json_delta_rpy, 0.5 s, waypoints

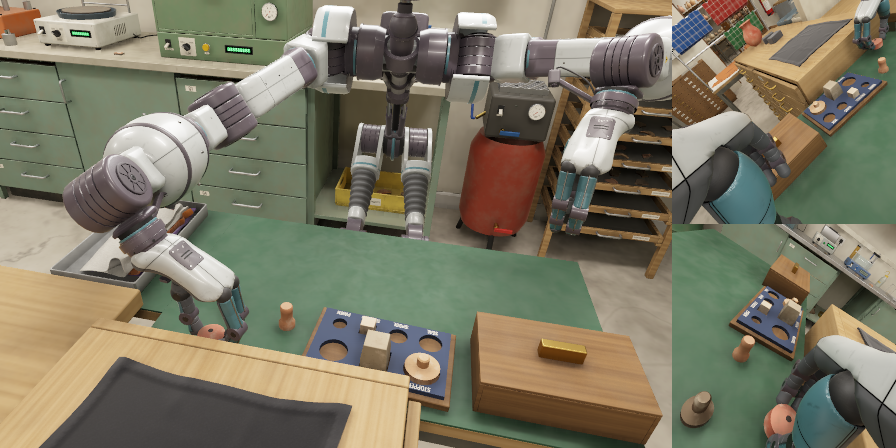R 998 -234 46, 0 0 -100, 21 98 0, 34, tips 22 31 153, 30 85 154, 6 85 154. L 772 305 187, 0 1 -100, -94 33 0, 49, tips 21 -23 153, 30 -93 155, 6 -93 155. Camera 1501 22 576, -84 -11 -53, -15 99 3

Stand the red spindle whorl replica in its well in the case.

{"right": {"position": {"x": -6.2, "y": 10.7, "z": 30.3}, "rotation": {"roll": 0.3, "pitch": 0.2, "yaw": -12.5}, "grip": 0.16, "thumb": {"thumb_x": 0.8, "thumb_y": 10.5, "thumb_z": -2.7}, "index": {"index_x": -0.2, "index_y": -6.5, "index_z": -1.6}, "middle": {"middle_x": 0.2, "middle_y": -4.0, "middle_z": -1.1}}, "left": {"position": {"x": 0.0, "y": -0.6, "z": 0.5}, "rotation": {"roll": -0.2, "pitch": 0.0, "yaw": 0.2}, "grip": 0.42, "thumb": {"thumb_x": 0.1, "thumb_y": 0.3, "thumb_z": 0.0}, "index": {"index_x": 0.0, "index_y": -0.1, "index_z": 0.0}, "middle": {"middle_x": 0.0, "middle_y": -0.1, "middle_z": 0.0}}}
